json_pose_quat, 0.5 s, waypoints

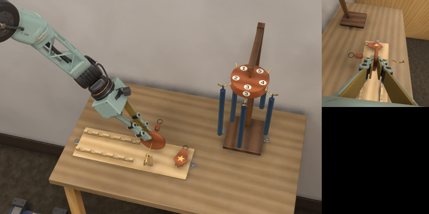R 738 -614 861, 1 -59 -81, -100 0 -1, 11. Camera -459 -1064 2414, 64 21 -74, 27 -96 -3
{"arm": {"position": [0.738, -0.614, 0.861], "rotation": [0.213, 0.672, -0.674, 0.223], "gripper": 0.011}}

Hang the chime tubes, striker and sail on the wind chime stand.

{"arm": {"position": [0.695, -0.704, 0.894], "rotation": [0.061, 0.645, -0.725, 0.235], "gripper": 0.000}}
